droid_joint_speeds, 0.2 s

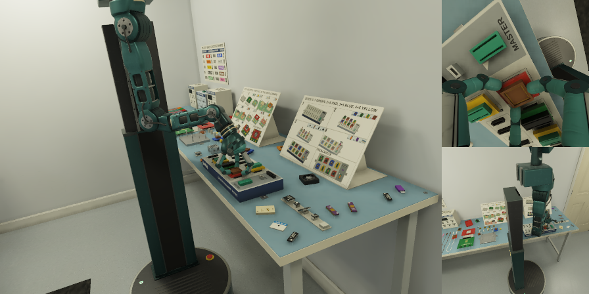R joints -52 -5 105 -15 -63 -155, 307 247 55, -1 1 -100, -87 -49 0, 47, tips 0 -34 138, 25 15 133, -28 16 134. Torso joints 833. Base. Camera 1242 -143 509, -89 32 -32, 37 92 -11

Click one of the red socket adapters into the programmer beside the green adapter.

[0.00, -0.03, 0.23, 0.02, -0.18, -0.05, 0.78, 0.000, -0.009, 0.004, 0.000, 0.000, 0.000, -0.006, 0.007, -0.001, 0.002, 0.000, 0.000, 0.00]
